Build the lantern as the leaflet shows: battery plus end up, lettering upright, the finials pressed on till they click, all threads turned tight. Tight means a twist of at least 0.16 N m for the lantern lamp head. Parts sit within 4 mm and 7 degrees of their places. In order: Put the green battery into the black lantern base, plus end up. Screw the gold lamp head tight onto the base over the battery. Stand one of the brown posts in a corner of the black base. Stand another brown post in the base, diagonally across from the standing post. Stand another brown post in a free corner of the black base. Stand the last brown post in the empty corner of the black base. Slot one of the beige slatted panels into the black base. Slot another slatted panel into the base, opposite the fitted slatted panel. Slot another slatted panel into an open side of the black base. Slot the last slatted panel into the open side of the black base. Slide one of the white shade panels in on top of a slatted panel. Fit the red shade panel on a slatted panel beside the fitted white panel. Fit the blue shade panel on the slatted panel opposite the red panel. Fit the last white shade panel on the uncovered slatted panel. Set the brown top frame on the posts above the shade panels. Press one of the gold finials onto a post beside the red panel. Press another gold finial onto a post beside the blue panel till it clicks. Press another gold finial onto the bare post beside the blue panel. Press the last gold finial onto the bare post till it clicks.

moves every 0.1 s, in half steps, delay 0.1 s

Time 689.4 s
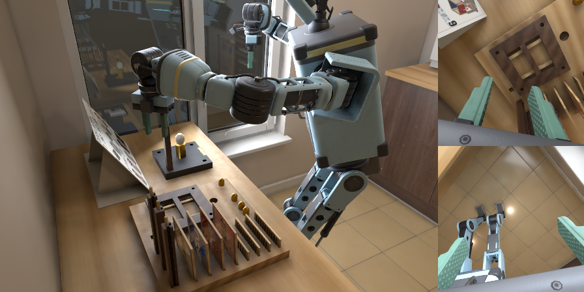C529 R535606625501600500510500599110e568577689 L452616465500600501598500478044e521574434

L508514366499442499500e541508454
L508512366499442499500e534506464
L507512367500444500500
L507510376500448500500
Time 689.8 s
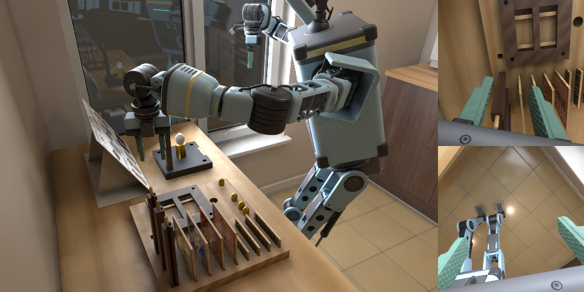C529 R535605625501600500510500599110e568577689 L454619436500600501598499521044e529576425

L507510401499458499500
L505508431499470499500
L502502467499486501500
L499500490499496501500
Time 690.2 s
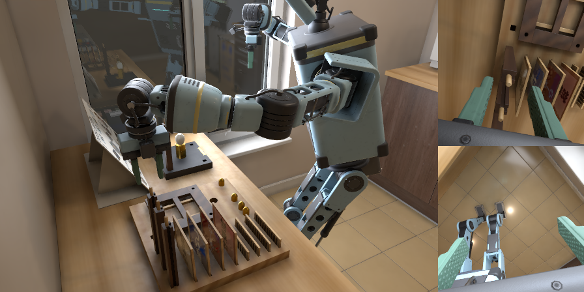C529 R535606625501600500510500599110e568577689 L455621420501600501590499543044e531577424

hold
hold
hold
L501506501
L501530501
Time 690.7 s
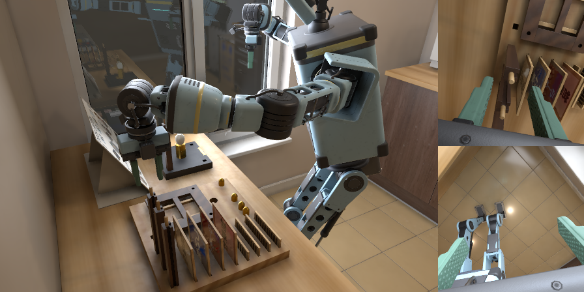C529 R535606625501600500510500599110e568577689 L455621420500600500590499543044e531577424

L500558500
L500572500
L500572500e506520494
L500566500
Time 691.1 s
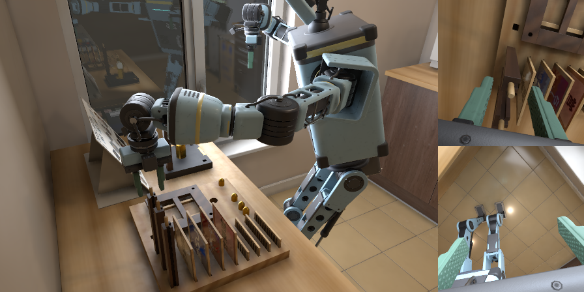C529 R535606625501600500510500599110e568577689 L455631420501600500590499543044e531581423

L500554500
L500532500
hold
hold
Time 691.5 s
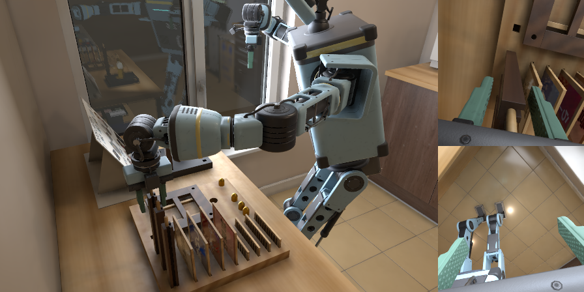C529 R535606625501600500510500599110e568578689 L455643420501600501590499543044e532585422

hold
L500500500499500501460
L500500500499500501460
L500500500500500500462
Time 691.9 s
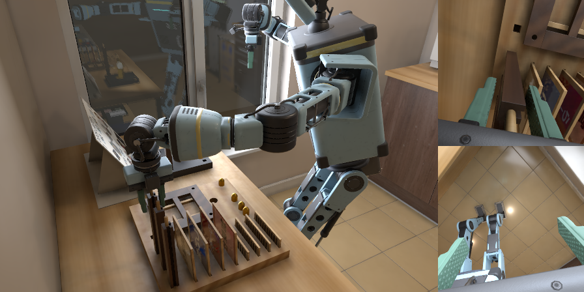C529 R535606625501600500510500599110e568578689 L455642420500600500590500543023e532585422

hold
hold
hold
L500480500
L500446500
